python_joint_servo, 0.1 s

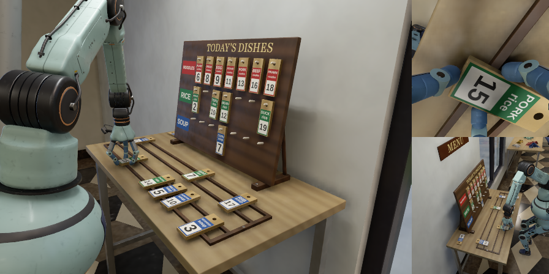R joints -53 42 107 -16 27 64, 257 391 776, 0 0 -100, 100 5 0, 48, tips 0 -30 145, 30 15 146, -29 15 146. Torso joints 253. Base. Camera -85 -668 1201, 54 79 -29, 82 -57 1
arm.servo_j([-0.923, 0.734, 1.863, -0.274, 0.467, 1.117])
arm.gripper.move(0.048)
arm.move_thumb(0.000, -0.030, 0.145)
arm.move_index(0.030, 0.015, 0.146)
arm.move_middle(-0.029, 0.015, 0.146)
torso.move(0.253)
base.move(0.000, 0.000, 0.000)

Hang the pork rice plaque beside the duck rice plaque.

arm.servo_j([-0.908, 0.667, 1.919, -0.259, 0.434, 1.086])
arm.gripper.move(0.033)
arm.move_thumb(0.000, -0.020, 0.141)
arm.move_index(0.011, 0.007, 0.139)
arm.move_middle(-0.011, 0.006, 0.139)
